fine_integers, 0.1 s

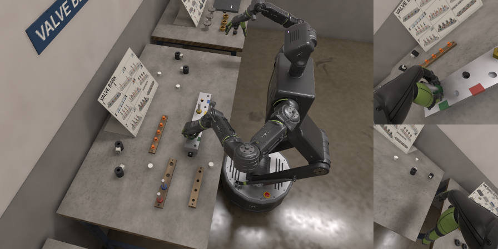R 333 -472 219, -1 0 -100, 100 0 -1, 96, tips 15 -12 123, 23 106 124, 6 106 125, -10 40 66, -21 39 60. L 450 250 66, 0 1 -100, -100 -5 0, 19, tips 18 -30 124, 24 -63 124, 6 -64 125, -10 -41 58, -21 -40 53. Base. Camera 281 1034 1212, 15 -59 -80, -97 -24 -1
33340,-47165,21876,-22203,-22198,126,9600,1505,-1228,12299,2324,10554,12429,611,10630,12534,-1005,4013,6629,-2132,3925,5996,45012,25030,6559,-22709,21527,130,1860,1823,-3000,12408,2357,-6277,12433,603,-6442,12488,-987,-4073,5810,-2140,-4044,5282,0,0,0

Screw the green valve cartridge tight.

33347,-47204,21854,-22199,-22185,145,9600,1492,-1200,12307,2262,10562,12425,543,10631,12533,-1010,4030,6615,-2109,3929,6002,45206,25380,6649,-18566,25160,120,372,1588,-5369,11512,2236,-5591,12228,584,-5508,12129,-995,-4128,5723,-2132,-4137,5133,5,15,6
